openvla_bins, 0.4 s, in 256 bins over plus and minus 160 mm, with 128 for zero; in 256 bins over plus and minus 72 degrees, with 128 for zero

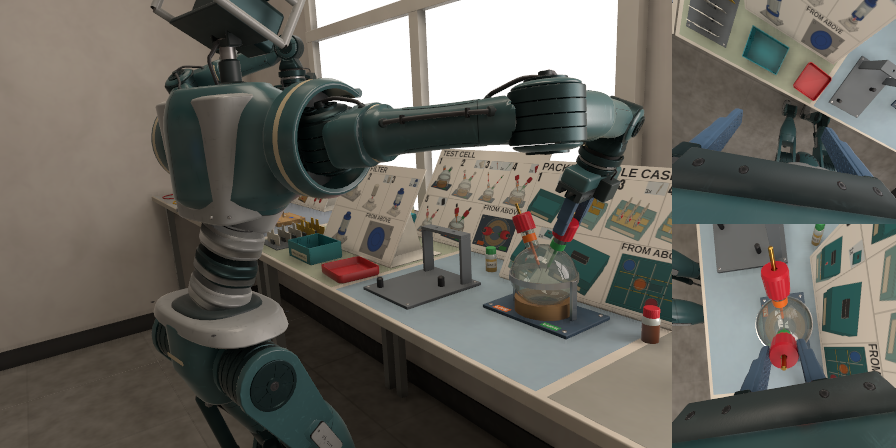R 424 1 961, -14 82 56, 80 -24 55, 36. L -98 -238 1355, 8 97 23, 71 10 -69, 110. Base. Camera 448, -9 -97 -23

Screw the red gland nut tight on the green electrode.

128 128 128 116 197 176 0 128 128 128 128 128 128 255 128 128 128
